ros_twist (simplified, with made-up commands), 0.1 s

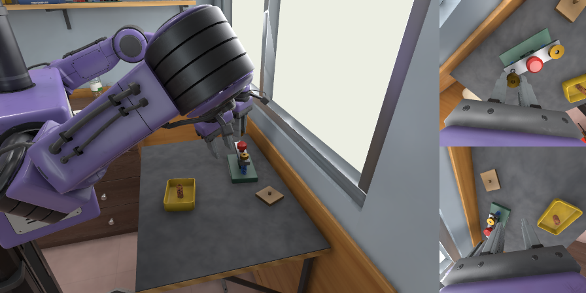R 469 -78 180, 29 12 -95, -95 -7 -30, 38. L 627 66 132, 0 0 -100, -91 -42 0, 26. Base. Camera 143 -639 558, 43 75 -50, 86 -50 -2

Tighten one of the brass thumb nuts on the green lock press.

right_twist: {linear: {x: 0.000, y: 0.000, z: 0.000}, angular: {x: 0.00, y: 0.00, z: 0.00}}
right_gripper: {position: 0.038}
left_twist: {linear: {x: -0.010, y: -0.003, z: -0.050}, angular: {x: 0.00, y: 0.00, z: 0.35}}
left_gripper: {position: 0.015}
cmd_vel: {linear: {x: 0.000, y: 0.000}, angular: {z: 0.00}}
